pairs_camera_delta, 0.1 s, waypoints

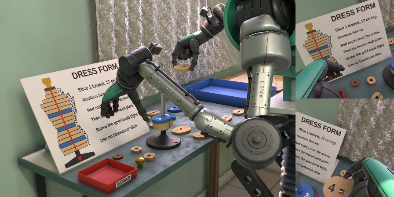R 124 -117 1310, -23 97 -3, -80 -17 58, 37, tips 15 9 124, 15 77 125, 6 45 62, -10 42 56, -22 41 51. L -53 42 1046, 26 80 54, 79 15 -60, 96, tips 15 12 123, 21 -106 124, 4 -106 125, -13 -107 122, -28 -104 102. Camera 496, -2 -96 -27

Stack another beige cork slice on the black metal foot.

R: position x=-40 y=-34 z=-60 rotation rx=-2.0 ry=-1.5 rz=-1.4 grip=-16 thumb thumb_x=+1 thumb_y=+13 thumb_z=-1 index index_x=+2 index_y=-12 index_z=-2 middle middle_x=+0 middle_y=-1 middle_z=+0 ring ring_x=+0 ring_y=+0 ring_z=+0 little little_x=+1 little_y=-2 little_z=+2 | L: position x=+0 y=+1 z=-1 rotation rx=+0.1 ry=+0.0 rz=+0.0
